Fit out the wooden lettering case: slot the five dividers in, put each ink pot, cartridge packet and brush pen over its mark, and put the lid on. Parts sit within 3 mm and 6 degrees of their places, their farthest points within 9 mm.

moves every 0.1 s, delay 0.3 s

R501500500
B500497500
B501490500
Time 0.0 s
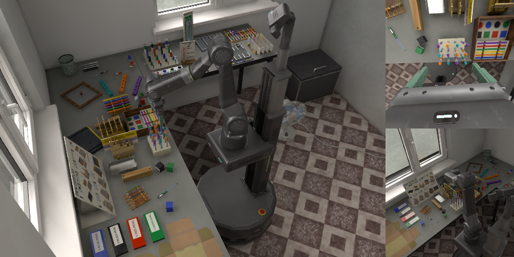C547 R446821571500600500458500591110e525714562

B503480500
B505470501
B506461501
B506453501
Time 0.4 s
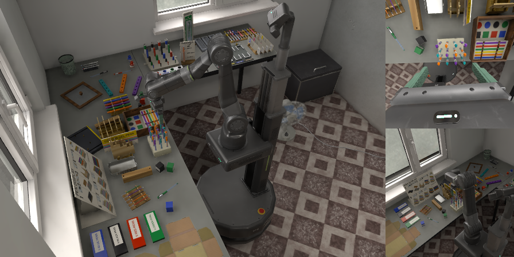C547 R444821574500600500459500591110e522714566

B507446500
R500499501 B508441501
B509436501
B509433501
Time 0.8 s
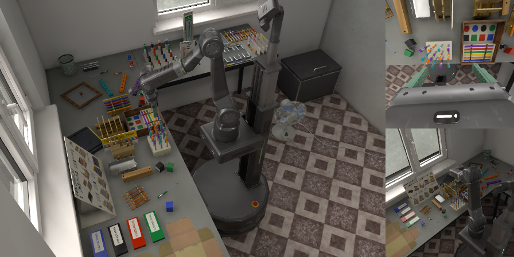C547 R434821590500600500458500591110e512714582

B510432501
B510432501
B509433501
B508436501
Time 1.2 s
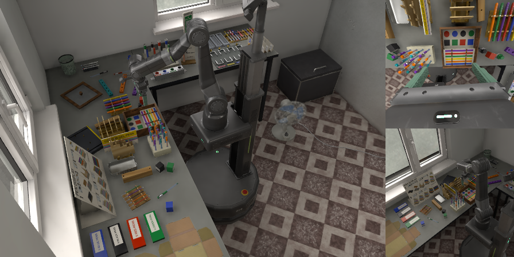C547 R418821614500600500458500591110e497714606

B508441501
B508447501
B507453500
B505461500
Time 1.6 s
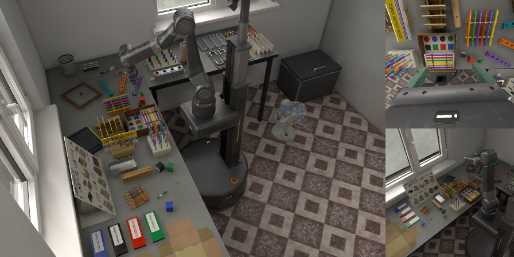C547 R403821637500600500458500591110e482714629

B504470500
B503480501
B502490500
hold
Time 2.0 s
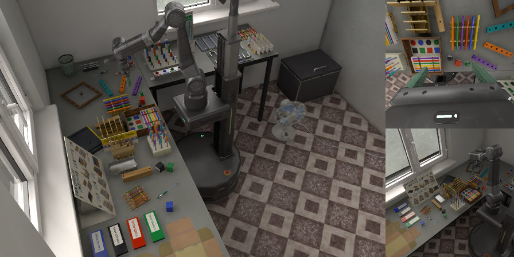C547 R393821652500600500458500591110e472714644

hold
hold
hold
hold
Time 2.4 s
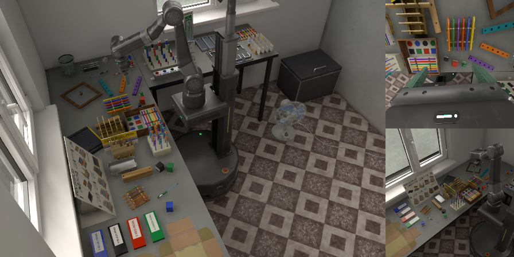C547 R392821654500600500458500591110e471714646

hold
R499495497500502500500
R497492493500506500500
R494495487500511500500
R491501481500515500460
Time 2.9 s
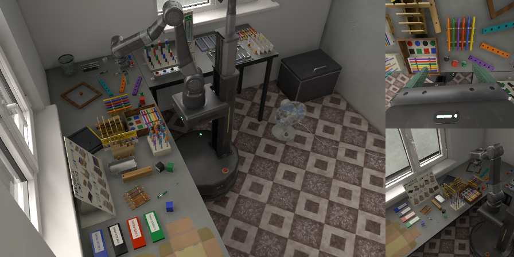C547 R392821654500600500458500591110e471714646

R489506478500518500460
R489509478500519500460
R489511478500519500500
R489512478500518501460
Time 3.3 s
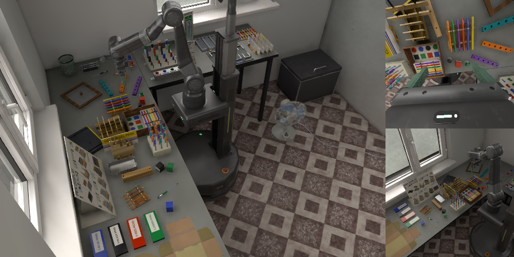C547 R388819647500600500475500597110e467715644

R490513478500518501460
R490513478499519500460
R489513478499519500466
R489513478500518500500
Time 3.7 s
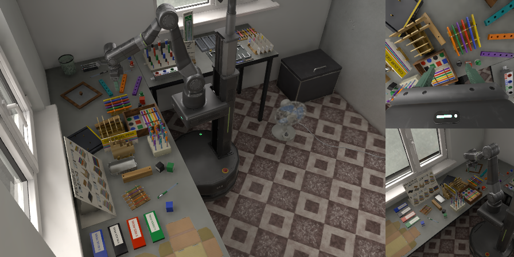C547 R383824638500600501503499600059e461717640

R489513478500518500500
R489512478500519501500
R489513478500519501500
R490513478500519500500
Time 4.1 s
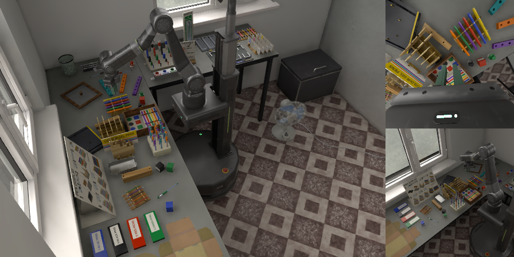C547 R378830628501600500530499595014e453720635

R489513478499519500500
R490513478499518500500
R490513478500518501500
R489513479500519501500
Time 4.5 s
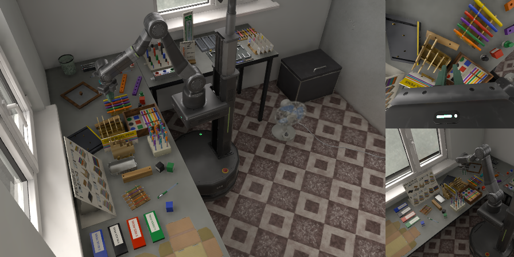C547 R373836619501600501556499583014e446724630

R489514479500519500500
R490515479500518500500
R491515480500516500500
R492514483499514501500
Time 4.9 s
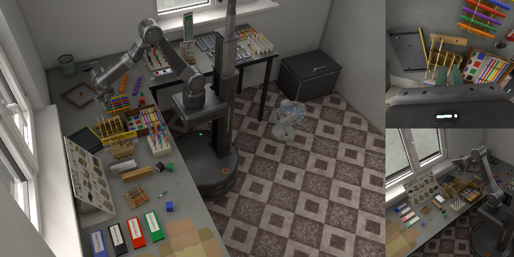C547 R368842609500600500577500564014e440729624

R494514487499512501500
R495513490500510500500
R497512493500507500500
R498512495500504500500
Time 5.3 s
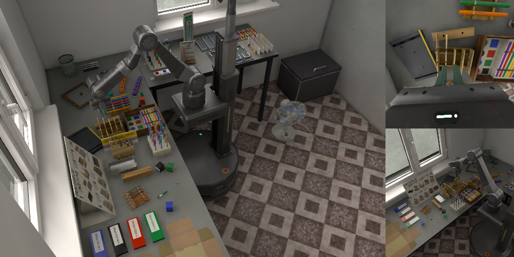C547 R364849601500600500589500545014e435734619

R500509498
R500507500
hold
R501502501
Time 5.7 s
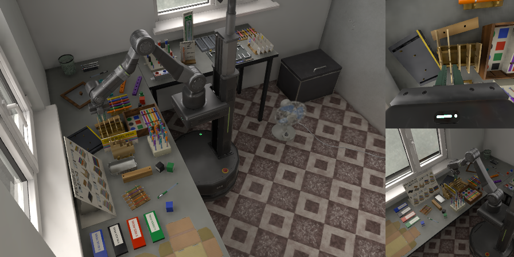C547 R362855598501600500593499536014e432737616

hold
hold
hold
hold
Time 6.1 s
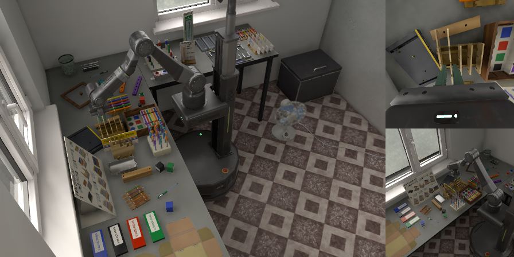C547 R362856599500600500593499536014e431738616

hold
R501498500
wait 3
R502508501
R502516502
R502519501
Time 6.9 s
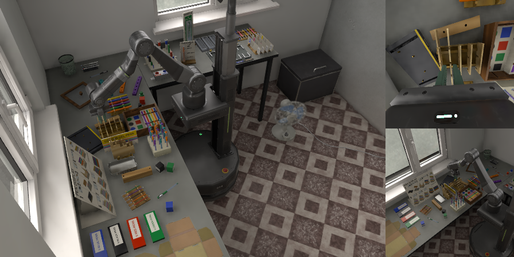C547 R362856598500600500593499537014e431738616

R502518501
R502515501
R501510501
R501504500
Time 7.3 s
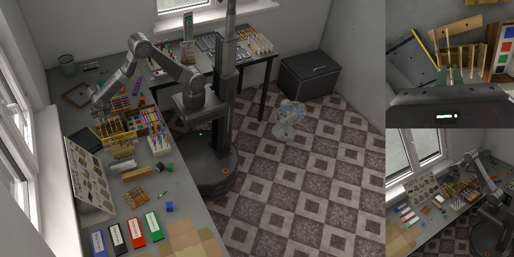C547 R363862599501600500593499537014e428741614

R501501500
hold
R500499501500500501486
hold
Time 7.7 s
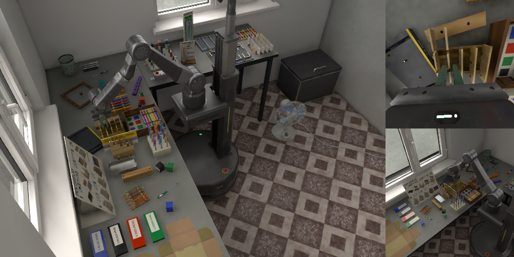C547 R363866599500600500593499537014e427742614

R501499500
hold
hold
hold
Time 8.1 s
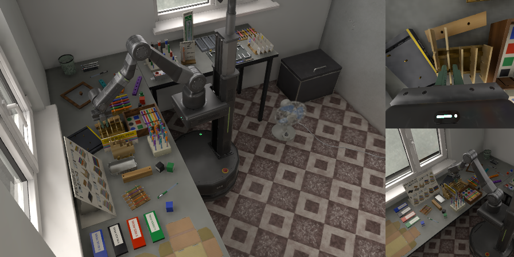C547 R363866599500600500593500537004e427742614

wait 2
R501490501
R503480501
R512469505
R523464509
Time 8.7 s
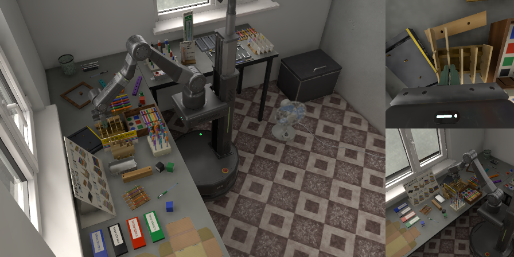C547 R363866599500600500593500537003e428741614

R537472515
R547486519
R552497520
R552502520
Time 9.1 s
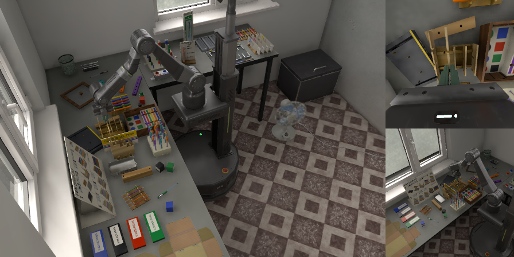C547 R370853601499600500593501537003e439731619

R551506520
R546510519
R534514514
R520516508
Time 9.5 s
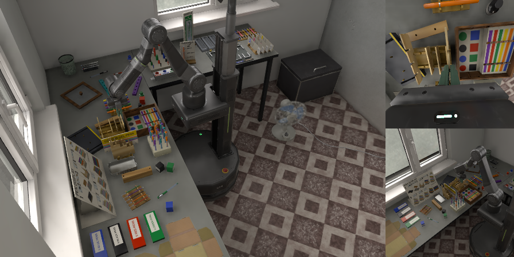C547 R391852610499600500593501537003e452723625

R508513503
R502508501
hold
R501501500500501500500
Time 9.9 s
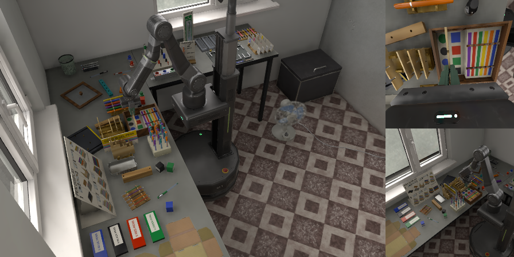C547 R404859615500600500593500537003e453722624

hold
hold
R500504500
R500509500
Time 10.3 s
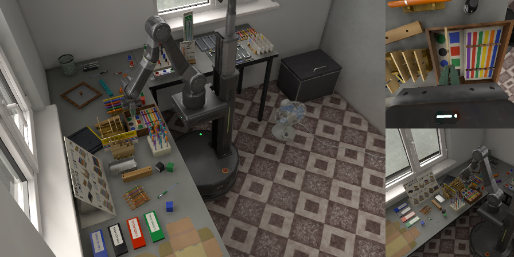C547 R404860615500600500593500536003e452723624

R500513501
R501514501
R501519500
R501523500
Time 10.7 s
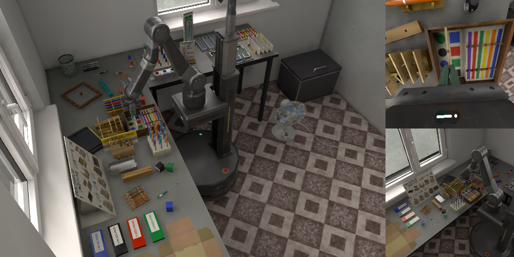C547 R404863615500600501593500536003e449725622

R501523500
R501520500
R501515500
R501510501
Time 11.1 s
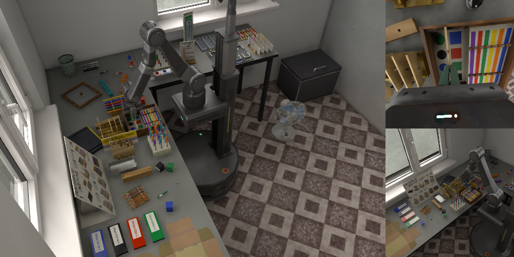C547 R404871615500600500593500536003e443729618

R501508501
hold
hold
R501504500
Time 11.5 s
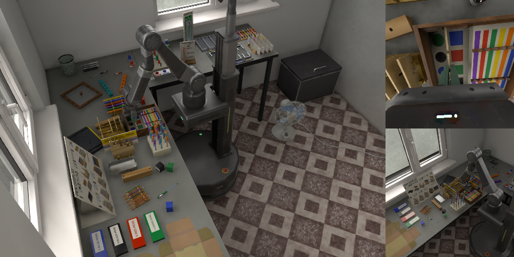C547 R404875615499600500593501536003e440731617

R501500500501500499511
hold
hold
hold
hold
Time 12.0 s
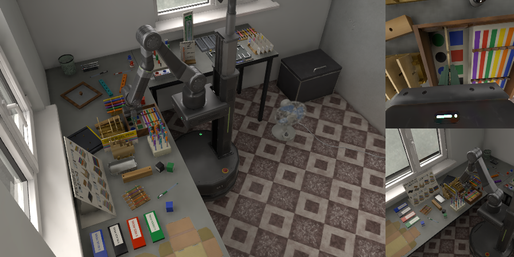C547 R404875615500600501593500536004e441731617

hold
R501490501
R499481500
R490472496
R478469492
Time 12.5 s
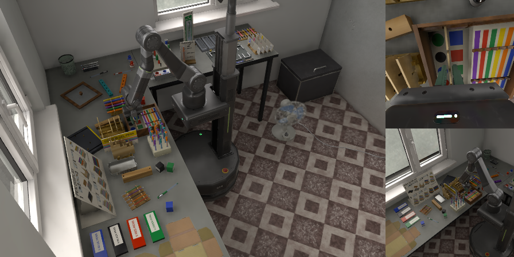C547 R404874615500600501593499536014e441730618

R467472487
R458479483
R454485482
R453488482499500500500
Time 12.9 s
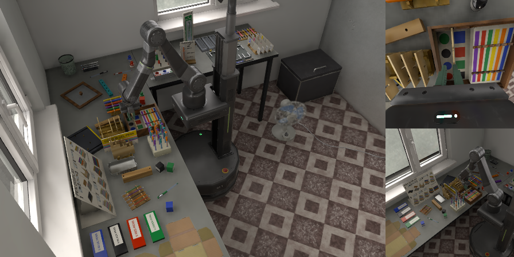C547 R397863612500600501593500536014e446726621

R453489482
R453490481
R455494482
R459498484
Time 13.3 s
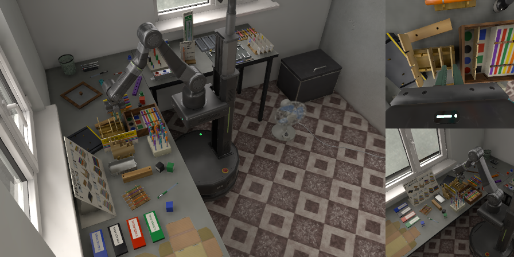C547 R377856605501600500593499536014e438732619

R471505489
R484511494
R493511497
R498506499
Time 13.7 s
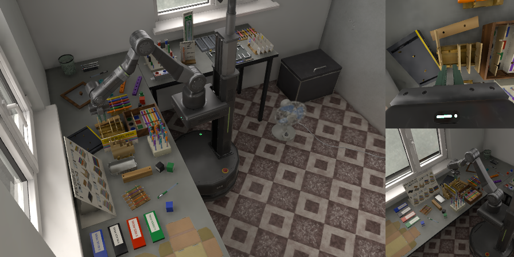C547 R359855597501600500593499536014e429740615

R501502500
hold
hold
hold
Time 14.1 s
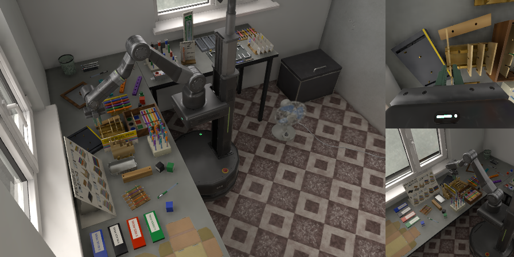C547 R356858596500600500593500536014e426743614

R501504501
R501510501
R501513500
R501513500
R501510500
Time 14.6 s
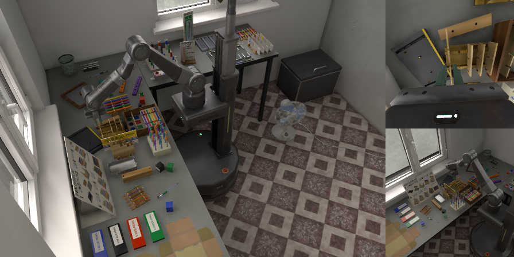C547 R356860596500600500593500536014e425744614

R501507501500499500500
hold
hold
hold
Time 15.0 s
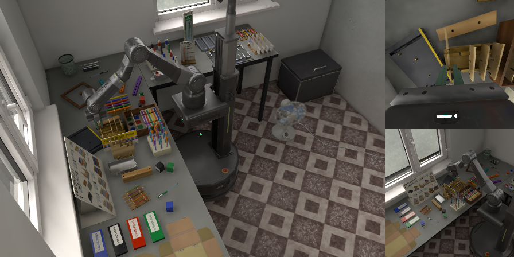C547 R356865596500600500593500536014e424746613

R501499500500500501486
hold
R501499500500500500500
hold
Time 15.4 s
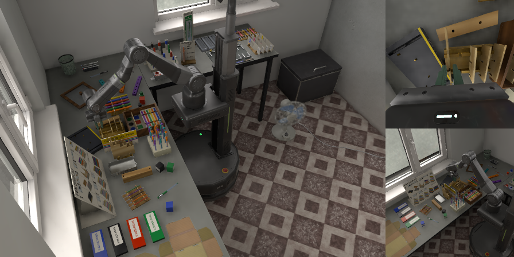C547 R356866596500600500593500537014e424746613

hold
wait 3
R501491501
R503482501
R512473505
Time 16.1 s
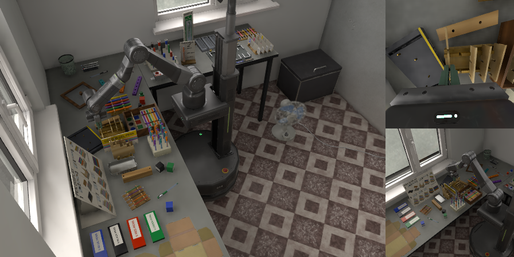C547 R356866596500600500593500537003e424746613

R523471509
R536476514
R544486517
R548493519
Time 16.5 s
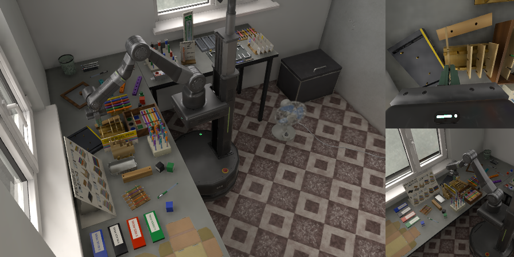C547 R359857597500600500593500537003e431738616

R549496520
R549498520
R549499519
R549501519
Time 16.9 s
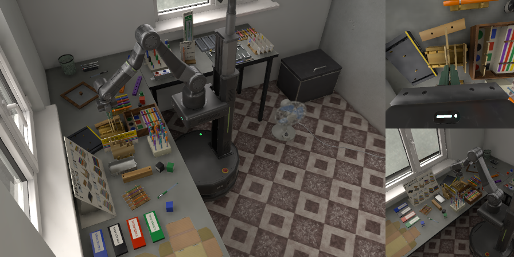C547 R378852605500600500593500537003e444727622

R549502519
R546505518
R541508516
R529512512
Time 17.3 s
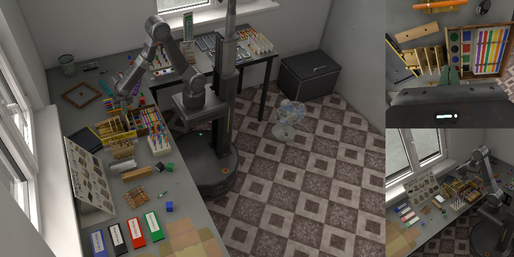C547 R399852613500600500593500537003e456720627

R516514507
R506512503
R502507500500501500500
hold
